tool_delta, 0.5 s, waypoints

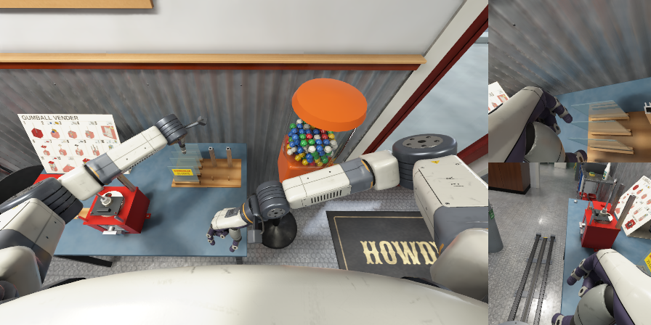R -63 606 121, -14 89 -44, -96 -1 28, 28, tips 15 17 125, 15 76 126, 7 43 74, -10 40 66, -21 39 60. L -251 614 495, -1 100 -1, 49 0 -87, 27, tips 15 -18 124, 15 -76 126, 7 -44 74, -10 -40 66, -21 -39 59. Base. Head 0 56. Camera 866, 0 83 56, 100 0 0

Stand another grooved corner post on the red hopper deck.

R500500500500500500499t500500500i500500500m500500500r500500500l500500499 L616490567500501560499t499500500m500500500r500500499l500500500 B500500500 E500500
